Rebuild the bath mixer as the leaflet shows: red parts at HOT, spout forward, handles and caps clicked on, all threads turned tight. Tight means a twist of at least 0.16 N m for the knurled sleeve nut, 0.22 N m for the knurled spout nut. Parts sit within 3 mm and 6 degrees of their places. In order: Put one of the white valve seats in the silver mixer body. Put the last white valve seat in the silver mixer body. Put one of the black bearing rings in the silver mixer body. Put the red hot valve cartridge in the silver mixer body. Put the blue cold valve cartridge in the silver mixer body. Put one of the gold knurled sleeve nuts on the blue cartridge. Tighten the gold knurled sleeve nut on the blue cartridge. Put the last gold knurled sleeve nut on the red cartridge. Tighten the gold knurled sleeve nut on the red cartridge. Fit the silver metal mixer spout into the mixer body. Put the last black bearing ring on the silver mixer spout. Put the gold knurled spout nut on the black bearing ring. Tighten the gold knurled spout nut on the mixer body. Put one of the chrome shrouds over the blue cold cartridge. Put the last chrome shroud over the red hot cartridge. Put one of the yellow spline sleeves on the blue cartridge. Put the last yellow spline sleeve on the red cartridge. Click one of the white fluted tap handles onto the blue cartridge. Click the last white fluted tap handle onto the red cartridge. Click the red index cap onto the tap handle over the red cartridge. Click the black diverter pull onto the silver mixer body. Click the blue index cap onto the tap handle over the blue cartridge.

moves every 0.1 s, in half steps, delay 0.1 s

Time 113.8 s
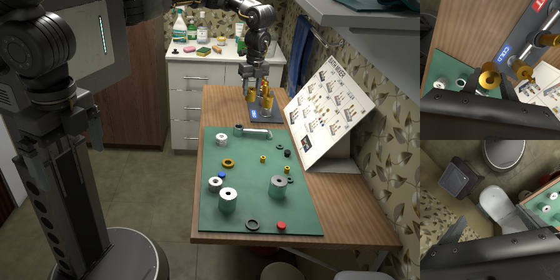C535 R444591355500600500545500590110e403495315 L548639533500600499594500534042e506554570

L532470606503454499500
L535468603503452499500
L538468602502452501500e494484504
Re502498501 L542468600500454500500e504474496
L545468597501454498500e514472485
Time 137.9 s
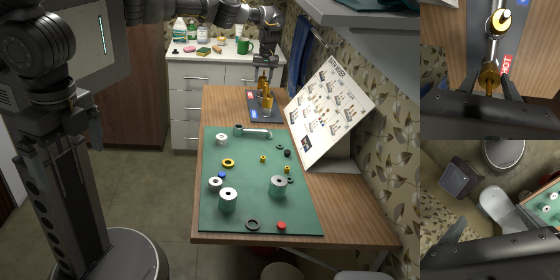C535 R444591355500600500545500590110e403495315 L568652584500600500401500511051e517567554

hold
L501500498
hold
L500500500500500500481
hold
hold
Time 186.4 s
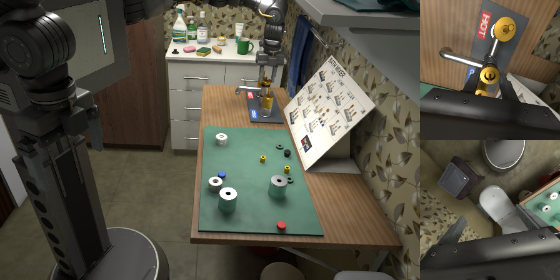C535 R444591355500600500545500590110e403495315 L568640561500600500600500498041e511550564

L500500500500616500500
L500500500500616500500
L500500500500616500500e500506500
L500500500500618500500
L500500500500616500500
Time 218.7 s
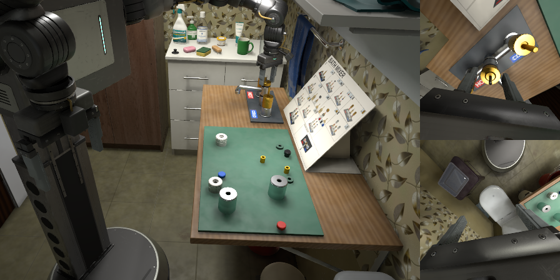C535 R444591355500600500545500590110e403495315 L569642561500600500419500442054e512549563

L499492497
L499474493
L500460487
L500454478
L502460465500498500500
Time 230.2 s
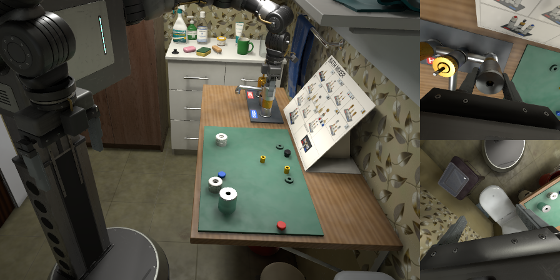C535 R444591355500600500545500590110e403495315 L568643539500600500498500400050e515550559

L498540499
L500538500
L500534500
L500526500
L498516499
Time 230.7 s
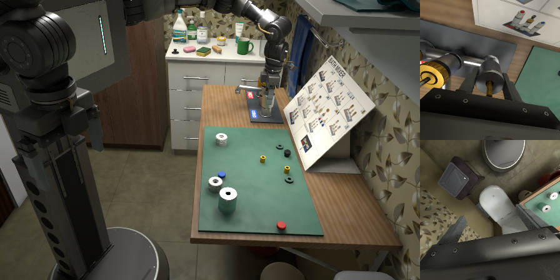C535 R444591355500600500545500590110e403495315 L568652539500600500498500400050e517554557

hold
hold
hold
L500500500500500500513
hold
hold
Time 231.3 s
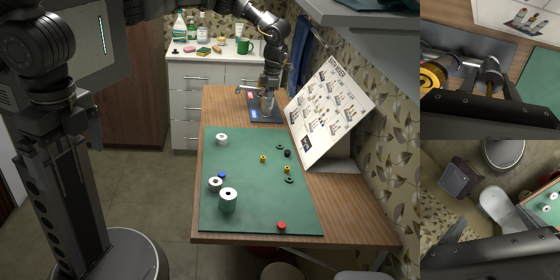C535 R444591355500600500545500590110e403495315 L568654539500600500498500400051e517555557

hold
L500496500
L500482500
L500466500
L498454499e494472508
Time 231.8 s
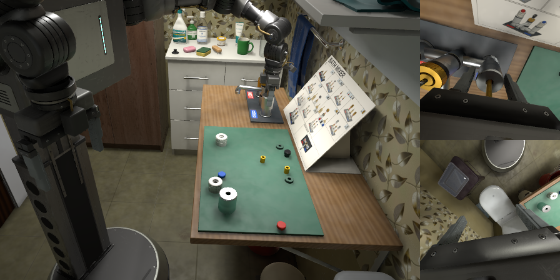C535 R444591355500600500545500590110e403495315 L568652539500600500498500400063e517554557

L493450496
L484452487
L472458479
L459470466
L445484454
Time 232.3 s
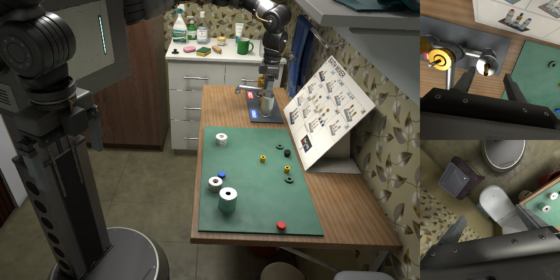C535 R444591355500600500545500590110e403495315 L564641536500600500498500400063e514549560

L435500438
L433510424
L434520413
L439524404e525502468
L445528400499498502500e535502453
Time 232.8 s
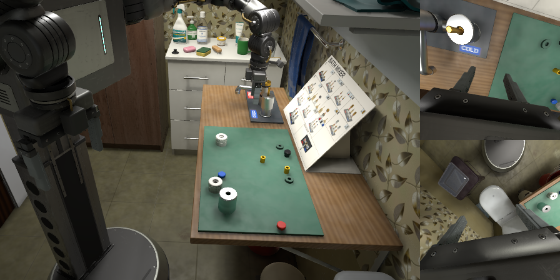C535 R444591355500600500545500590110e403495315 L549642518500600501498501400063e513549562

L452526395e543502437
L460526392
L467524392
L471522389
L476520387
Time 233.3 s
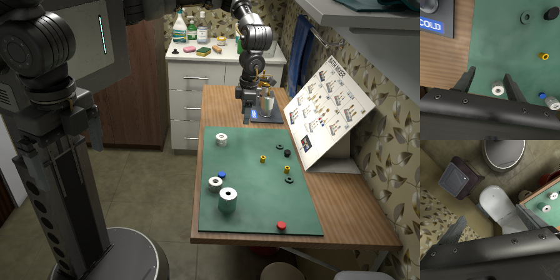C535 R444591355500600500545500590110e403495315 L539648492500600500499500400063e523551546

L482516385e539508396
L485514387
L486510385
L489508385
L493502382
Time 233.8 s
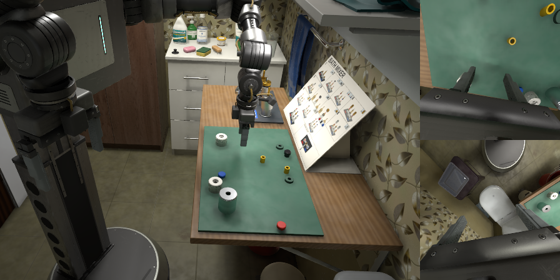C535 R444591355500600500545500590110e403495315 L535652464500600501499500400063e532554520

L493502385
L493498385e499498387
L491496385
L487492384
L481490387
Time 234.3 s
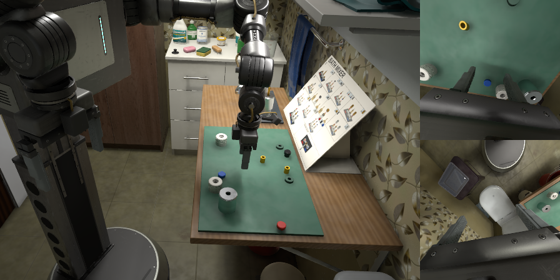C535 R444591355500600500545500590110e403495315 L533652435500600500499500400063e533555492

L473490394
L467490402
L460494419
L457498434
L461502449
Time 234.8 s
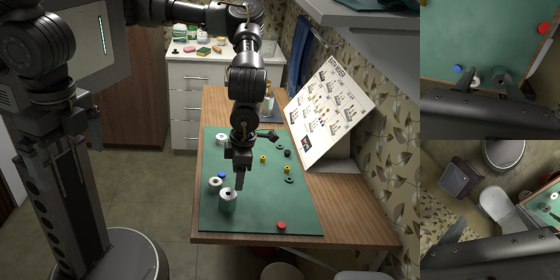C535 R444591355500600500545500590110e403495315 L525650412500600500499500400063e528556468

L469502464
L480502481
L488502492
hold
L500500500
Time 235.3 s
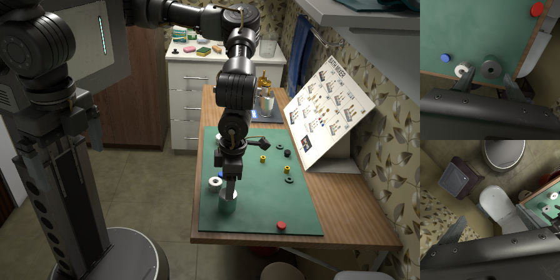C535 R444591355500600500545500590110e403495315 L520651405500600500499500400063e524557460

hold
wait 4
L501512498
L501526498
L499540497
L499544497
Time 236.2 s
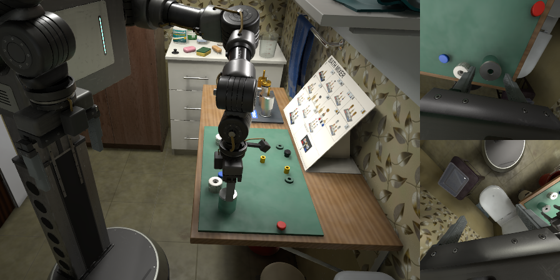C535 R444591355500600500545500590110e403495315 L520653405500600500499500400063e524559460

L499542497
L500536500
L500526500
L502516501
L500508500
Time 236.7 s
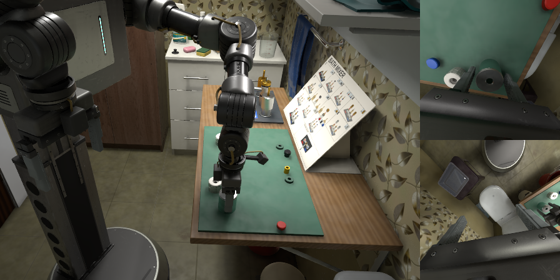C535 R444591355500600500545500590110e403495315 L520662404500600500499500400063e522565458

hold
hold
L499500502500498500478
hold
hold
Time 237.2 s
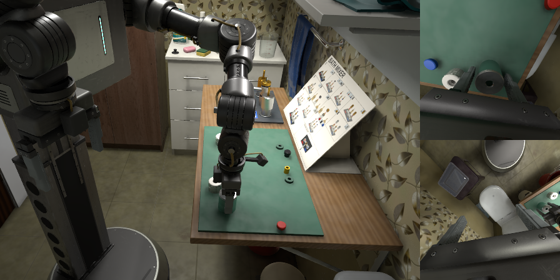C535 R444591355500600500545500590110e403495315 L520663404500600500500500400063e522566458

hold
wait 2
L502498501
L504486506e504484504
L508476515
L519472539
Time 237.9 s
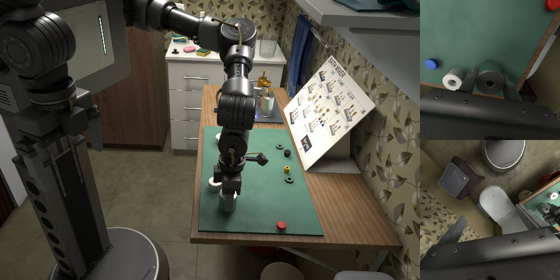C535 R444591355500600500545500590110e403495315 L520663405500600500500500400050e522565458

L529474562
L541478588
L544486603
L543490614
L540490616e526476607
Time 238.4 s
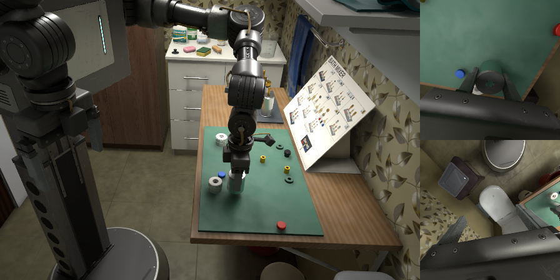C535 R444591355500600500545500590110e403495315 L527657421500600500500500400050e530560475

L533488616e520478607
L531488616e512482614
L528488617e508486612
L528488617e502484611
L525486618500502500500e492480613
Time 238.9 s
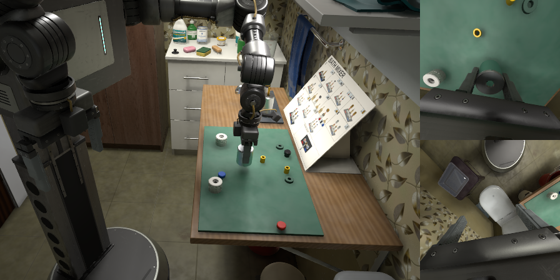C535 R444591355500600500545500590110e403495315 L536654450500600500500500400050e534556503

L523486619
L521484618
L520480615
L517480616
L517478616
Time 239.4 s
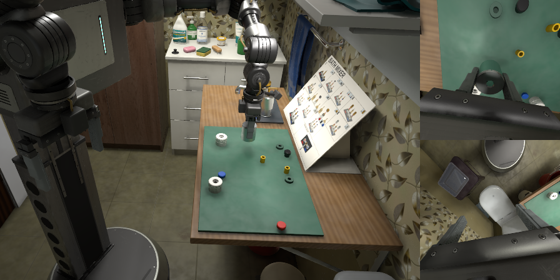C535 R444591355500600500545500590110e403495315 L541651479500600500499500400050e530552531

L516478618
L518476619e450484594
L516474618
L517472616
L517470616
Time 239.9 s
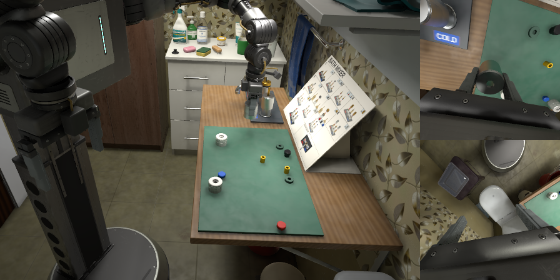C535 R444591355500600500545500590110e403495315 L546645508500600499499499400050e518549555

L518470615
L520468615
L521468614
L524466613
L526466612
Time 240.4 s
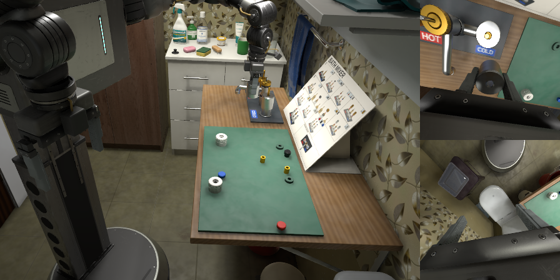C535 R444591355500600500545500590110e403495315 L550637537500600499499499400050e504549571

L531466612
L534466609e489490508
L540470608e505482494
L544474603e522482480
L548480591
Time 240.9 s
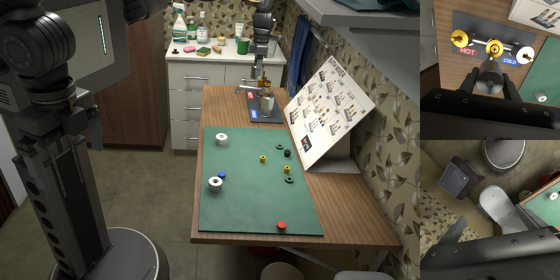C535 R444591355500600500545500590110e403495315 L557629564500600499499499400050e500548575

L548490578
L540498558
L533502541
L521502524503502499500
L512502513
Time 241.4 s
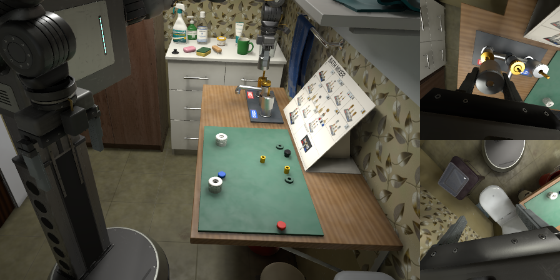C535 R444591355500600500545500590110e403495315 L567627582499600499499499400050e510547565

hold
L502500501501500498500
hold
hold
hold
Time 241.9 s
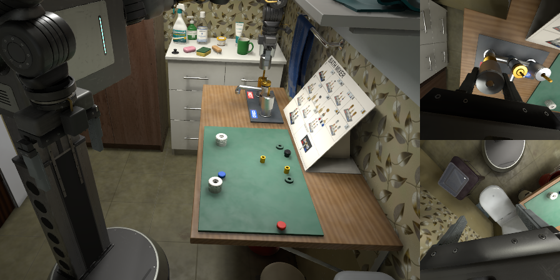C535 R444591355500600500545500590110e403495315 L569628584500600500498500400050e512547562

hold
L500498500
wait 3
L500510500
L498524499
L498536499
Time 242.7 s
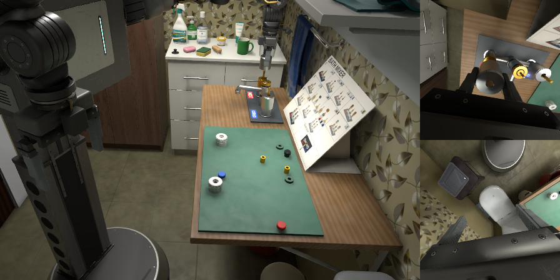C535 R444591355500600500545500590110e403495315 L569629584500600500498500400050e513547562

L500544500
L500546500
L500542500
L500532500
L500522500
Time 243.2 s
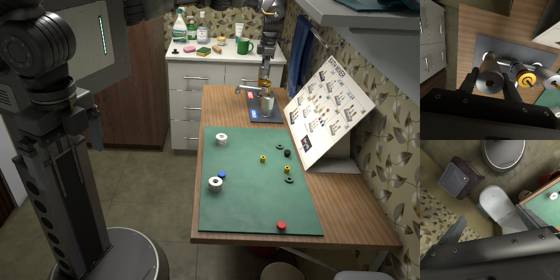C535 R444591355500600500545500590110e403495315 L569639584500600500498500400050e513553562

hold
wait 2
L500500500
hold
L500504500
L500512500
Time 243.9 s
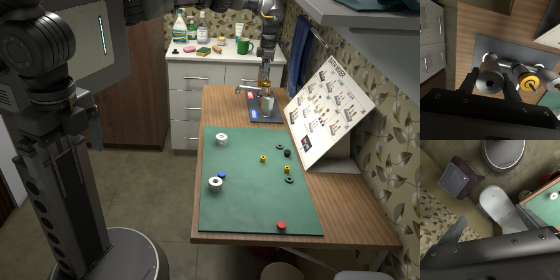C535 R444591355500600500545500590110e403495315 L569642584500600500498500400050e513554562

L498524499
L498536499
L500540500
L500538500
L500532500
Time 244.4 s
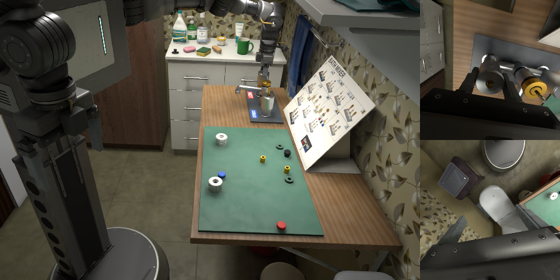C535 R444591355500600500545500590110e403495315 L569648584500600500498500400050e514558561

L500526500
L499516502
L500506500
hold
hold
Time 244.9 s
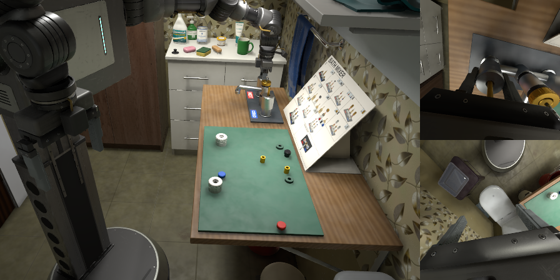C535 R444591355500600500545500590110e403495315 L569654584500600500498500400050e515562559

L500500500500500500513
hold
hold
hold
L498490499
L498472499
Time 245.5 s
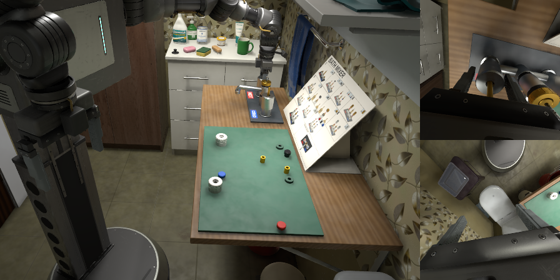C535 R444591355500600500545500590110e403495315 L569654584500600500498500400063e515562559

L500454500
L500442500
L499436493
L499428484
L499430470
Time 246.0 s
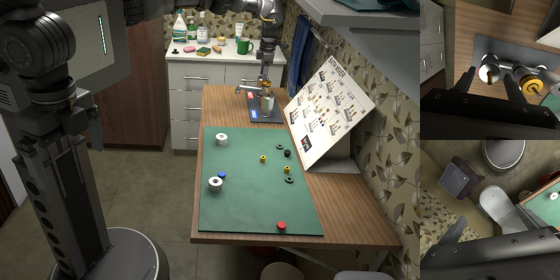C535 R444591355500600500545500590110e403495315 L569643583500600500498500400063e513555562

L498438459
L496452442
L492464427
L489480411
L487492397
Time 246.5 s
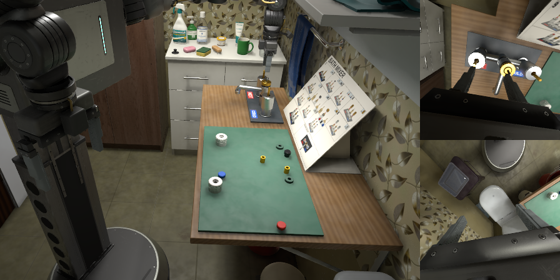C535 R444591355500600500545500590110e403495315 L568629572501600501498501400063e509548566

L482504390e501492498
L477512385
L475518386499498502468
L474522388
L473526390497500501500
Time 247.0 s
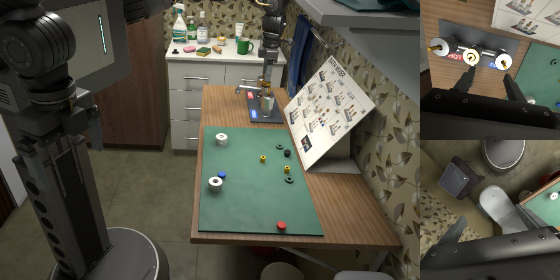C535 R444591355500600500545500590110e403495315 L564630545500600501499501400060e509546566

L474528388
L473530390
L474530388e536500451
L476532389
L476532389
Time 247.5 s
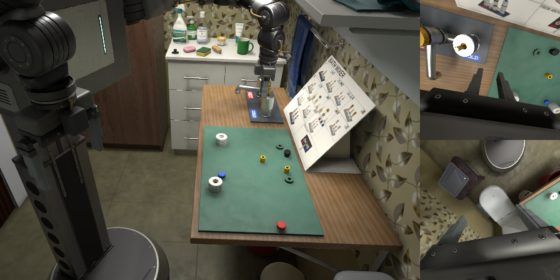C535 R444591355500600500545500590110e403495315 L557637518500600501499501400031e516548557

L477534390
L482536390
L485538392
L490538392
L496538393e534520405
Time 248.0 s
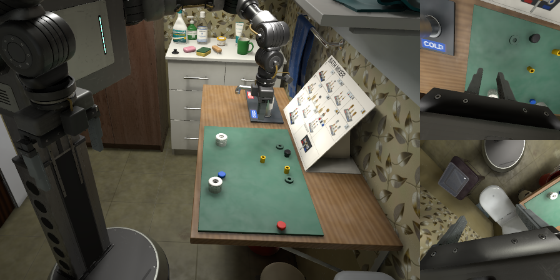C535 R444591355500600500545500590110e403495315 L553645491500600500499500400031e526551539

L501538393e528520400
L503534401
L501530413
L503522432500498500500
L502516447
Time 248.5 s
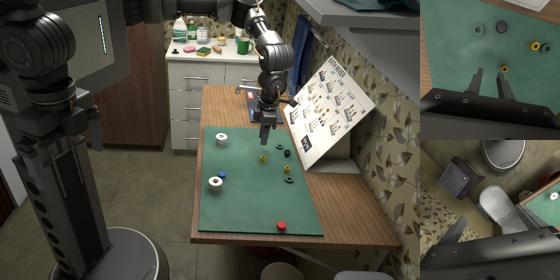C535 R444591355500600500545500590110e403495315 L553654466500600500499500400031e533557516

L502508465
L499504479
L500502491
hold
hold
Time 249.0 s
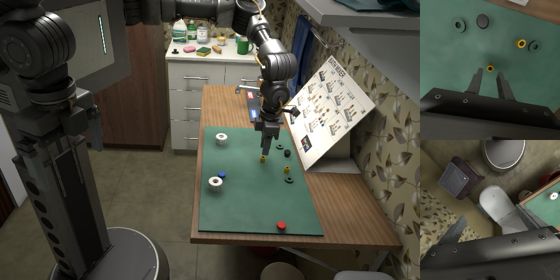C535 R444591355500600500545500590110e403495315 L553657458500600500500500400031e534559508

hold
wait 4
L500516500
L500532500
L499542502
L500540500
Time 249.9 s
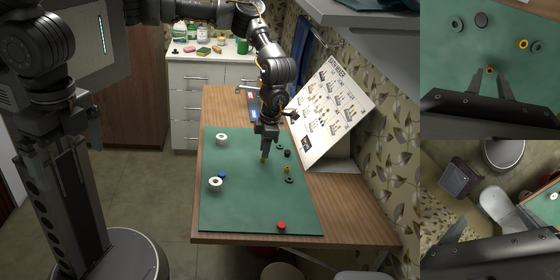C535 R444591355500600500545500590110e403495315 L553661458500600500500500400031e534561507

L499534502
L500522500
L500512500
hold
L500500500
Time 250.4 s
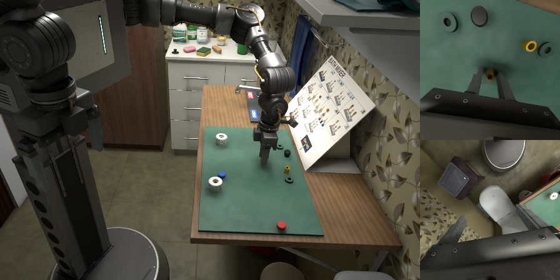C535 R444591355500600500545500590110e403495315 L553667458500600500500500400031e533566506

L500498500500500500477
hold
hold
hold
L499498502
L498484504
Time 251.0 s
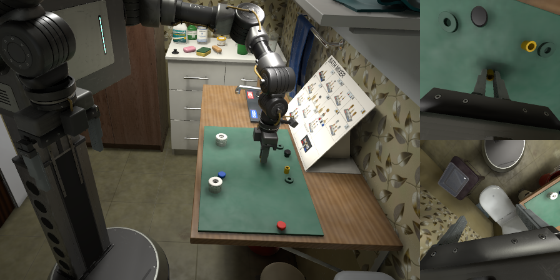C535 R444591355500600500545500590110e403495315 L553667458500600500500500400016e533566506

L500468509
L504452527
L506446550
L509444576e494452573
L510450595e488458586
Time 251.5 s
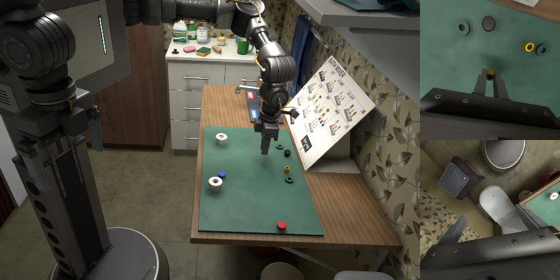C535 R444591355500600500545500590110e403495315 L554658463500600500500500400016e533560512

L512454605e480464593
L511458606500502500500
L511460606
L513460607
L513460607
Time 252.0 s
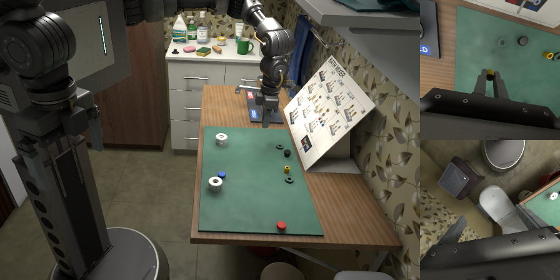C535 R444591355500600500545500590110e403495315 L557647487500600500499500400016e528552535

L512460609
L513458607
L513458607
L512458605e461482559
L512462600e463480551
